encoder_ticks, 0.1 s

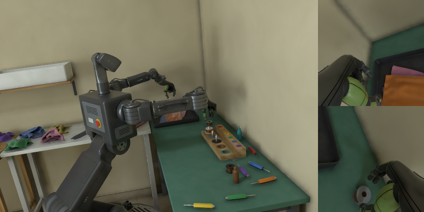R joints 93 38 -99 81 -113 54 -136, 637 -188 57, 1 -2 -100, 99 15 1, 53, tips 15 13 124, 23 81 125, 6 81 125, -10 40 66, -22 39 59. L joints 91 33 -80 68 -109 64 -152, 675 190 148, 3 -4 -100, -99 16 -4, 25, tips 15 -19 124, 15 -75 125, 6 -43 74, -10 -40 66, -21 -39 60. Torso joints 281. Base. Camera -655 -1244 663, 62 73 -29, 74 -67 -12
3100,2476,923,2966,761,2663,498,53,15,13,124,23,81,125,6,81,125,-10,40,66,-22,39,59,3085,2426,1143,2822,803,2780,322,25,15,-19,124,15,-75,125,6,-43,74,-10,-40,66,-21,-39,60,281,0,0,2048

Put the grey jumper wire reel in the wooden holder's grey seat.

3093,2476,921,2964,754,2656,502,53,15,13,124,23,81,125,6,81,125,-10,40,66,-21,39,60,3084,2425,1143,2822,803,2780,322,25,15,-19,124,16,-75,125,6,-43,74,-10,-40,66,-21,-39,60,280,0,0,2048
